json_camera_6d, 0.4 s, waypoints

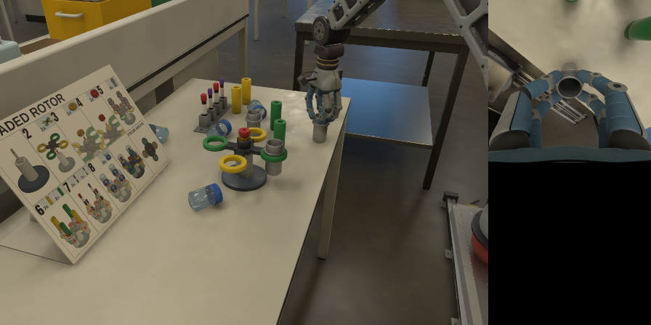R 230 -138 1216, 0 85 53, -45 -47 76, 22, tips 19 -19 146, 18 19 146, -18 19 147, -18 -19 147. Base. Camera 601, 0 -85 -52
{"arm": {"position": [0.230, -0.138, 1.216], "rotation": [-0.892, 0.238, -0.385, -0.452, -0.468, 0.759], "gripper": 0.022, "thumb": [0.019, -0.019, 0.146], "index": [0.018, 0.019, 0.146], "middle": [-0.018, 0.019, 0.147], "ring": [-0.018, -0.019, 0.147]}, "base": [0.000, 0.000, 0.000]}

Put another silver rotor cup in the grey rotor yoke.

{"arm": {"position": [0.230, -0.139, 1.215], "rotation": [-0.892, 0.235, -0.387, -0.452, -0.462, 0.763], "gripper": 0.004, "thumb": [0.019, -0.002, 0.139], "index": [0.018, -0.004, 0.136], "middle": [-0.018, -0.005, 0.136], "ring": [-0.018, 0.005, 0.136]}, "base": [0.000, 0.000, 0.000]}
